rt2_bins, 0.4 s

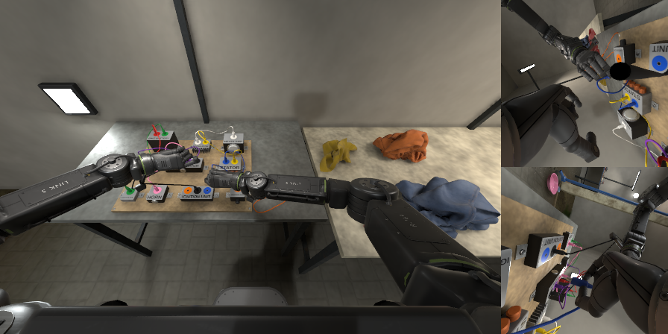R 520 142 113, 80 46 -40, -43 89 17, 1, tips 14 29 90, 16 47 91, 5 38 52, -9 35 47, -18 35 43. L 536 219 199, 87 -24 -42, 22 97 -11, 31, tips 12 -9 91, 13 -70 92, 6 -36 62, -8 -34 56, -18 -33 50. Base. Head 0 50. Camera 137 1 620, 64 0 -77, 0 -100 0

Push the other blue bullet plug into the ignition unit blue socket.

0 128 128 128 128 128 128 255 128 128 128 128 128 128 128 128 128 128 128 128 128 128 128 132 126 129 126 122 128 155 128 128 128 128 128 128 128 128 128 128 128 128 128 128 128 128 128 128 128 128
